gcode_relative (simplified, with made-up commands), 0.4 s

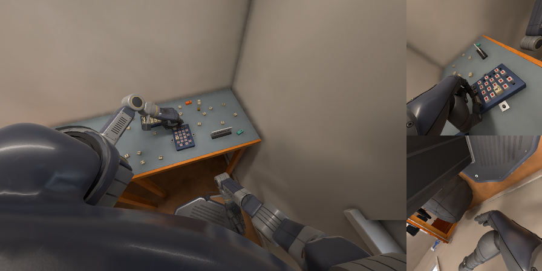R 108 -149 656, -73 -62 27, -19 -19 -96, 96, tips 15 -12 123, 21 106 124, 4 106 125, -13 107 122, -28 104 102. L 434 304 836, 4 -5 -100, -61 79 -7, 5, tips 18 -31 107, 19 -60 108, 7 -44 66, -10 -41 59, -22 -41 53. Base. Camera 96 25 1438, 49 18 -86, 34 -94 0

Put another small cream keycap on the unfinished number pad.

T2 G91 G1 X0.6 Y0.7 Z-3.4 A-0.1 B0.0 C1.4 S0.0
